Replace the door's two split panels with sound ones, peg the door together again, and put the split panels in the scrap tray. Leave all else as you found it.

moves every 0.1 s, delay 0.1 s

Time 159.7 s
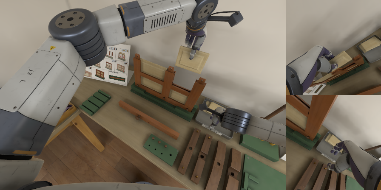C551 R587636320500600500556500583039t515520624i524574626m506574625r490541566l479539560e637568249 L554571365496600494444492417005t515462625i521442627m503442627r490460566l478461559e464531319 E504550

L499504500
hold
hold
hold
hold
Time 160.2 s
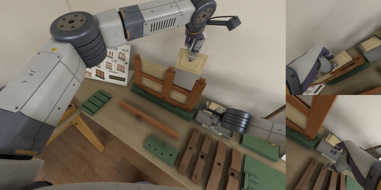C551 R587636320500600500556500583039t515520624i524574626m506574625r490541566l479539560e638568249 L554573365496600494444493417005t515462625i521442627m503442627r490460566l478461559e464532319 E504550

L500503501502502498500
L500506500504503497500
L500513500503503497500
L500517499502502498500
L500519500
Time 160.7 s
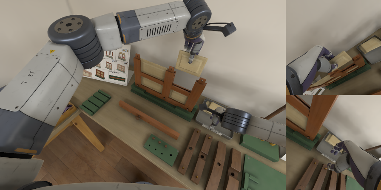C551 R587636320500600500556500583039t515520624i524574626m506574625r490541566l479539560e638568249 L554577365500600498441498419005t515462625i521442627m503442627r490460566l478461559e462534320 E504550

L500517500
L500514500
L500512500
L500509499
L500507500
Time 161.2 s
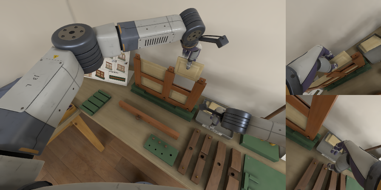C551 R587636320500600500556500583039t515520624i524574626m506574625r490541566l479539560e638568249 L554584365500600498441499419005t515462625i521442627m503442627r490460566l478461559e460539321 E504550

hold
hold
hold
L501510499e500502500
L501521499e501508501
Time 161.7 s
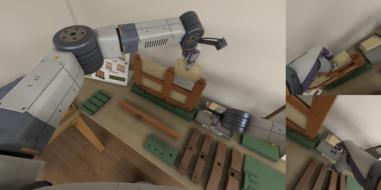C551 R587636320500600500556500583039t515520624i524574626m506574625r490541566l479539560e638568249 L554586365500600498441499419005t515462625i521442627m503442627r490460566l478461559e460540321 E504550

L500532499e498513501
L500535500e499517501
L500531500e499522501
Re500500500 L500525499e499524501
L500517499e499517500
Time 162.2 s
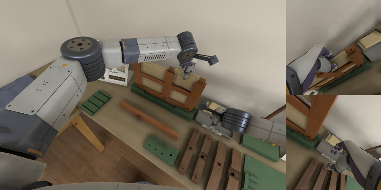C551 R587636320500600500556500583039t515520624i524574626m506574625r490541566l479539560e638568249 L555601365500600498441498419005t515462625i521442627m503442627r490460566l478461559e460547321 E504550

L500512500
L500507501
L500506500
hold
hold
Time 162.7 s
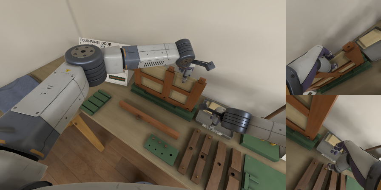C551 R587636320500600500556500583039t515520624i524574626m506574625r490541566l479539560e638567249 L554606365500600498441499419005t515462625i521442627m503442627r490460566l478461559e460552322 E504550

L500501500
hold
Lt498497499i500507498m501507497
R500500500 L500500500t499499499i500502499m500502499
L500499500t500501500i500499500m500499500
L500496500t500501499i499496500m499496500
L500492500t500503500i499494500m499494500
L500483500t500515499i500485499m500484499
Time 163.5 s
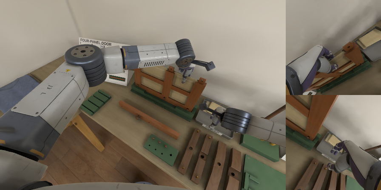C551 R587636320500600500556500583039t515520624i524574626m506574625r490541566l479539560e638567249 L554605365500600498441498419009t515465625i521440627m503441627r490460566l478461559e460552322 E504550

L500475500t500517499i502484499m502484499
L497472499500499500500t500513499i502489499m503489499
L493475497i502496500
L480484492t500501500i501500500m502500500
L468494487e464493504
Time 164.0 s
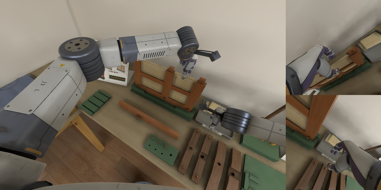C551 R587636320500600500556500583039t515520624i524574626m506574625r490541566l479539560e638567249 L553594365500600498442499419043t515482624i523424625m505424625r490460566l478461559e458547322 E504550

L459510483e454501503
L457524482500499500500e454508501
L458536482
L461539483
L463542484500499500500
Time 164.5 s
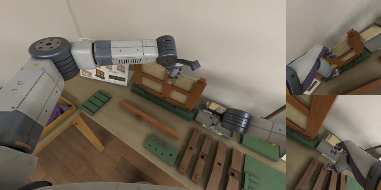C551 R587636320500600500556500583039t515520624i524574626m506574625r490541566l479539560e638568249 L535601357501600499442500418042t515482624i523424626m506425626r490460566l478461559e438549323 E504550

L464544484
L465545485e468521491
L466545486
L468546486500499501500
L469548486
